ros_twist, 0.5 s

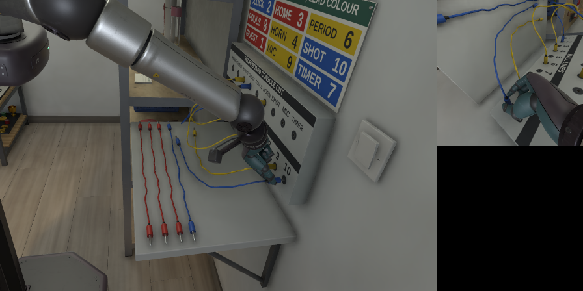R 695 -239 150, 63 -30 -72, -2 91 -40, 9, tips 17 31 124, 15 65 126, 7 45 63, -10 42 57, -22 41 51. Base. Camera 349 -807 607, 28 81 -51, 96 -25 13

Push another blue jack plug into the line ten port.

twist: {linear: {x: -0.011, y: 0.001, z: 0.000}, angular: {x: 0.00, y: 0.00, z: 0.00}}
gripper: {position: 0.011}
thumb: {thumb_x: 0.000, thumb_y: 0.000, thumb_z: 0.000}
index: {index_x: 0.000, index_y: -0.002, index_z: 0.000}
middle: {middle_x: -0.002, middle_y: -0.001, middle_z: 0.010}
ring: {ring_x: 0.000, ring_y: -0.003, ring_z: 0.011}
little: {little_x: 0.002, little_y: -0.002, little_z: 0.012}
cmd_vel: {linear: {x: 0.000, y: 0.000}, angular: {z: 0.000}}
